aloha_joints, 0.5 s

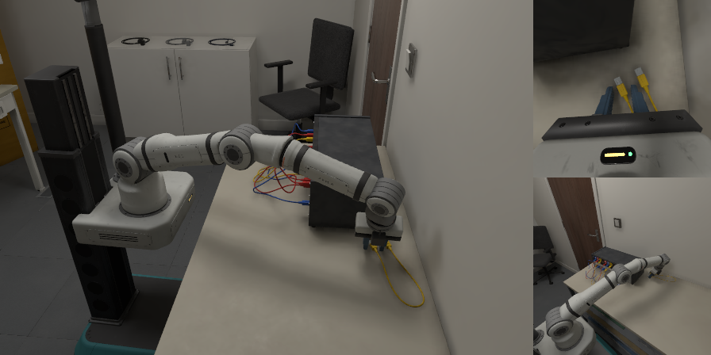R joints 19 66 37 21 84 -111, 772 -162 15, 1 38 -93, 100 -3 0, 30. Torso joints 370. Base. Camera 629 -1067 745, -13 85 -51, 99 15 -1
[0.334, 1.156, 0.638, 0.370, 1.473, -1.929, 0.28, 0.370, 0.000, 0.000, 0.000]

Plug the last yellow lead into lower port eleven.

[0.333, 1.159, 0.634, 0.369, 1.473, -1.928, 0.01, 0.370, 0.000, 0.000, 0.000]
